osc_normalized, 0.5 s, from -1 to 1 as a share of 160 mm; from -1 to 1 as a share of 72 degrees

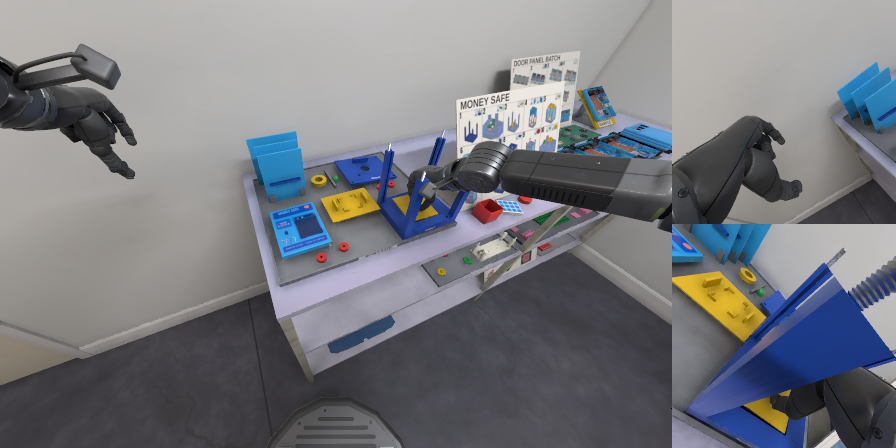R 628 -223 56, 15 -6 -99, 90 42 11, 16, tips 16 24 124, 15 66 125, 7 45 63, -10 43 56, -22 42 51. L 500 347 274, 24 9 -97, -91 -33 -26, 40, tips 15 -9 125, 15 -85 125, 6 -44 74, -10 -40 66, -21 -39 59. Base. Head 0 38. Camera 157 0 470, 68 0 -73, 0 -100 0

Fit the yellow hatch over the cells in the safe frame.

[-0.017, -0.003, -0.011, 0.000, 0.016, -0.001, 0.99, 0.000, 0.000, 0.000, 0.000, 0.000, 0.000, 0.000, 0.000, 0.000, 0.000, 0.000, 0.000, 0.000, 0.000, 0.000, 0.000, 0.000, 0.000, 0.000, 0.000, 0.000, 0.16, 0.000, 0.000, 0.000, 0.000, 0.000, 0.000, 0.000, 0.000, 0.000, 0.000, 0.000, 0.000, 0.000, 0.000, 0.000, 0.000, 0.000, 0.000, 0.000, 0.000]
